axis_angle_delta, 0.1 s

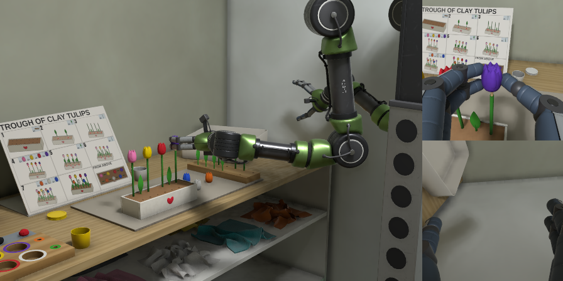R 572 -254 242, 99 -7 -12, 12 0 99, 126, tips 0 -75 146, 12 74 147, -12 74 147. L 493 428 194, 94 31 -13, 30 -95 -8, 18, tips 0 17 145, 12 -19 146, -12 -17 147. Base. Camera -872 1472 611, 73 -64 -23, -66 -75 0

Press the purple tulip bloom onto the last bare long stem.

right rotation: 0.99 -0.13 0.01 0.1; thumb: 0.0 0.0 0.0; index: 0.0 0.0 0.0; middle: 0.0 0.0 0.0
left position: 0.0 0.0 -0.5; rotation: -0.68 0.66 0.32 0.1; gripper: 0.3; thumb: 0.0 -2.1 -0.9; index: 0.0 1.7 -0.7; middle: 0.0 2.1 -0.9
base: 0.0 0.0 0.0
